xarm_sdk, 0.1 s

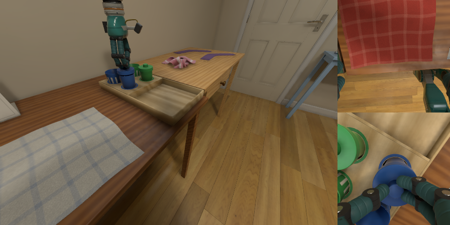R 627 -279 128, 1 0 -100, -65 76 0, 11, tips 0 -14 145, 12 12 145, -12 17 147. L 338 361 218, 0 0 -100, 0 -100 0, 126, tips 0 75 145, 12 -74 147, -12 -74 147. Base. Head -45 38. Camera 168 -61 260, 56 -56 -62, -71 -71 0
right.set_servo_cartesian([627.2, -279.1, 128.4, -179.8, 0.7, -139.8])
right.set_gripper_position(77)
right.move_thumb(0.0, -14.5, 144.7)
right.move_index(11.5, 11.7, 145.4)
right.move_middle(-11.5, 16.6, 146.6)
left.set_servo_cartesian([337.5, 360.7, 217.9, 179.9, -0.1, 0.0])
left.set_gripper_position(850)
left.move_thumb(0.0, 75.1, 145.4)
left.move_index(11.5, -74.0, 146.6)
left.move_middle(-11.5, -74.0, 146.6)
base.move(0.0, 0.0, 0.0)
head.move(-45.0, 38.1)

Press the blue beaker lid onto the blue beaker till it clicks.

right.set_servo_cartesian([627.2, -279.1, 125.4, -179.8, 0.7, -139.8])
right.set_gripper_position(0)
right.move_thumb(0.0, -7.1, 142.0)
right.move_index(11.5, 9.3, 144.7)
right.move_middle(-11.5, 7.5, 143.6)
left.set_servo_cartesian([337.3, 361.1, 217.8, 179.9, -0.1, 0.0])
